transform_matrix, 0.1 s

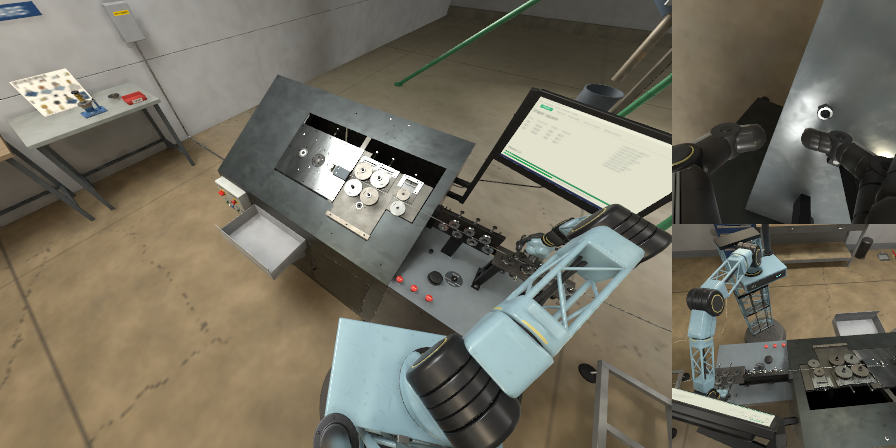R 714 -589 954, 18 5 -98, -96 22 -16, 35, tips 0 -31 158, 30 124 157, 0 28 160, -30 125 157. Base. Camera 14 216 1939, 60 10 -80, 16 -99 0
matrix: -0.208 -0.962 0.177 0.714 -0.974 0.221 0.053 -0.589 -0.090 -0.162 -0.983 0.954; gripper: 0.035; thumb: 0.000 -0.031 0.158; index: 0.030 0.124 0.157; middle: 0.000 0.028 0.160; ring: -0.030 0.125 0.157
base: 0.000 0.000 0.000

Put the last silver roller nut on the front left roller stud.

matrix: -0.215 -0.974 0.076 0.689 -0.958 0.225 0.178 -0.579 -0.190 -0.035 -0.981 0.922; gripper: 0.036; index: 0.030 0.124 0.158
